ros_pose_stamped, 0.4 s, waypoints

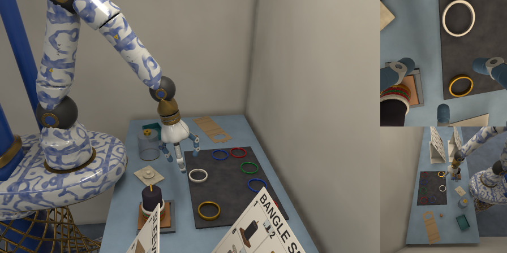R 425 -41 138, 20 -3 -98, 84 -51 18, 79, tips 0 -48 146, 41 24 147, -41 24 147. Base. Camera 395 -754 673, 7 86 -50, 100 -9 -2
pose: {position: {x: 0.4248, y: -0.0414, z: 0.1375}, orientation: {x: 0.866, y: 0.490, z: 0.079, w: 0.060}}
gripper: {position: 0.0791}
thumb: {thumb_x: 0.0000, thumb_y: -0.0477, thumb_z: 0.1464}
index: {index_x: 0.0412, index_y: 0.0236, index_z: 0.1466}
middle: {middle_x: -0.0412, middle_y: 0.0235, middle_z: 0.1467}
base: {forward: 0.0000, left: 0.0000, turn_left: 0.000}

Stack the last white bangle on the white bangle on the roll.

pose: {position: {x: 0.4802, y: 0.0189, z: 0.0831}, orientation: {x: 0.890, y: 0.455, z: 0.019, w: 0.009}}
gripper: {position: 0.0798}
thumb: {thumb_x: 0.0000, thumb_y: -0.0472, thumb_z: 0.1464}
index: {index_x: 0.0410, index_y: 0.0240, index_z: 0.1466}
middle: {middle_x: -0.0417, middle_y: 0.0236, middle_z: 0.1467}
base: {forward: 0.0000, left: -0.0001, turn_left: 0.000}
